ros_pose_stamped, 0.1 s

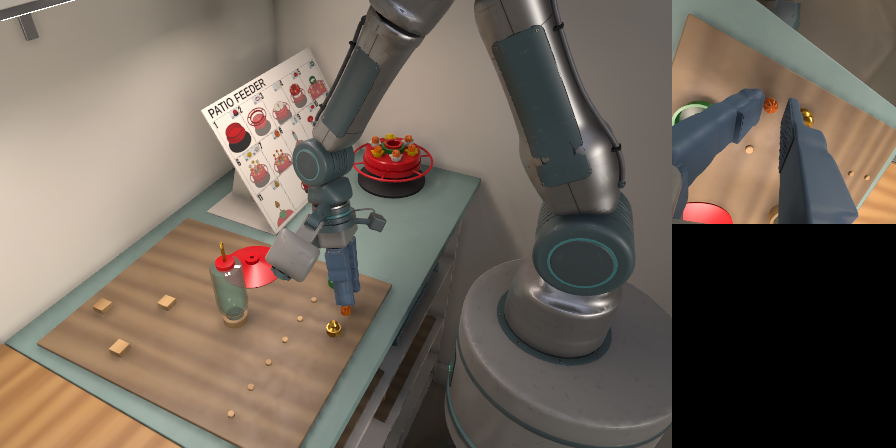R 359 92 52, -27 21 -94, -20 94 26, 22. Base. Camera 64 645 694, 39 -69 -61, -88 -48 -1
pose: {position: {x: 0.3589, y: 0.0917, z: 0.0520}, orientation: {x: 0.118, y: -0.978, z: -0.120, w: 0.123}}
gripper: {position: 0.0220}
base: {forward: 0.0000, left: 0.0000, turn_left: 0.000}

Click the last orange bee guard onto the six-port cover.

pose: {position: {x: 0.3560, y: 0.0922, z: 0.0440}, orientation: {x: 0.118, y: -0.978, z: -0.120, w: 0.123}}
base: {forward: 0.0001, left: 0.0000, turn_left: 0.000}
